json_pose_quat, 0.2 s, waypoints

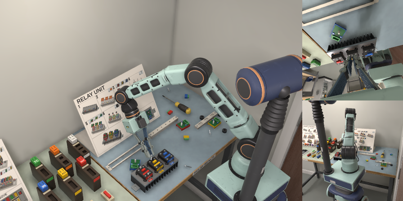R 356 264 115, -57 -6 -82, 10 -99 0, 8. Base. Camera -496 985 1382, 58 -49 -65, -62 -78 4
{"arm": {"position": [0.356, 0.264, 0.115], "rotation": [0.014, 0.952, 0.051, -0.301], "gripper": 0.008}, "base": [0.000, 0.000, 0.000]}

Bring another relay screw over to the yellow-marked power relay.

{"arm": {"position": [0.356, 0.264, 0.117], "rotation": [0.014, 0.944, 0.051, -0.325], "gripper": 0.007}}
